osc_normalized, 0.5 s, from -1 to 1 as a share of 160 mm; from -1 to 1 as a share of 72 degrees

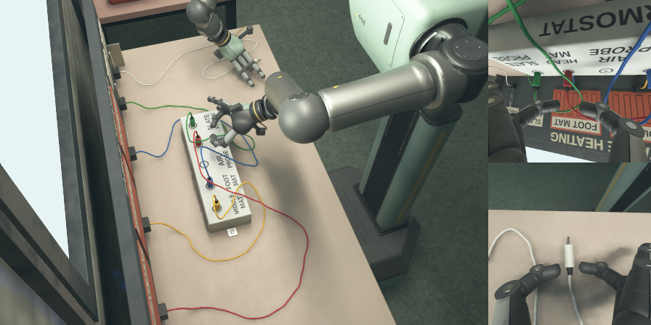R 315 -403 4, -55 7 -83, -1 100 8, 25, tips 0 -22 128, 23 101 130, 0 21 131, -23 102 130. L 545 -68 116, 80 -26 -54, 31 95 1, 26, tips 0 23 129, 23 -103 129, 0 -21 131, -23 -103 129. Base. Camera 730 797 1225, -18 -54 -82, -95 32 -1

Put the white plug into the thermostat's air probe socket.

[0.002, -0.003, -0.007, 0.000, 0.000, 0.000, 0.60, 0.000, -0.003, 0.009, 0.000, 0.000, 0.000, 0.000, 0.000, 0.000, 0.000, 0.000, 0.000, -0.264, 0.271, 0.281, 0.000, 0.002, -0.002, 0.60, 0.000, 0.000, 0.000, 0.000, 0.000, 0.000, 0.000, 0.000, 0.000, 0.000, 0.000, 0.000, 0.000, 0.000, 0.000]
